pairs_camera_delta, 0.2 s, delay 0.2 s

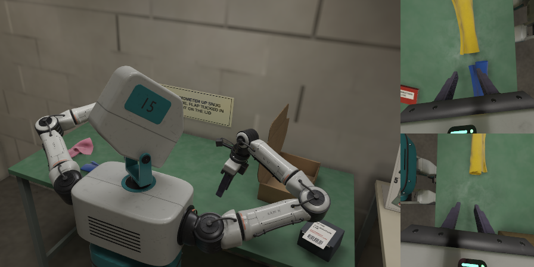R 86 217 1272, -29 77 56, 48 -39 79, 42. L -308 96 1479, 5 90 43, -40 42 -82, 57. Camera 901, 5 -88 -47

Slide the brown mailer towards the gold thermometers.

R: position x=+68 y=+19 z=-38 rotation rx=-0.5 ry=-0.1 rz=+0.1 grip=+3 | L: position x=-35 y=-5 z=-5 rotation rx=-1.6 ry=+1.8 rz=-2.5 grip=+7
